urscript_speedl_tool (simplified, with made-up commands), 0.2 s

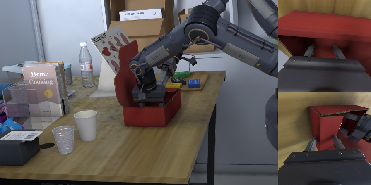R 34 466 1748, -45 79 -41, -11 -50 -86, 57. L 3 529 1623, 11 94 33, -95 0 33, 60. Base. Camera 1296, -3 26 96, 100 10 0

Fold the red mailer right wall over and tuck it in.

right: speedl(in_tool([-0.010, -0.010, 0.036, 0.49, -0.34, -0.18]), a=5)
right: rq_move(135)
left: speedl(in_tool([0.000, 0.000, 0.000, 0.00, 0.00, 0.00]), a=5)
left: rq_move(116)
set_base([0.000, 0.000, 0.00])
